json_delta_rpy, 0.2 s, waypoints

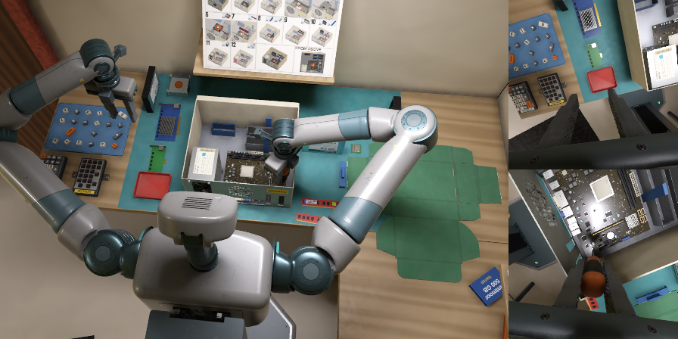R 443 -159 1014, -1 0 -100, 84 -55 0, 29. L 500 318 1218, 0 0 -100, -12 -99 0, 50. Base. Camera -240 -151 2401, 45 5 -89, 9 -100 -1

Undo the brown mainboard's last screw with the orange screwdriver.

{"right": {"position": {"x": -0.7, "y": 0.1, "z": -4.7}, "rotation": {"roll": 0.5, "pitch": 0.0, "yaw": 7.2}, "grip": 0.16}, "left": {"position": {"x": 0.4, "y": -0.1, "z": -0.4}}, "base": {"forward": -0.1, "left": 0.0, "turn_left": 0.0}}
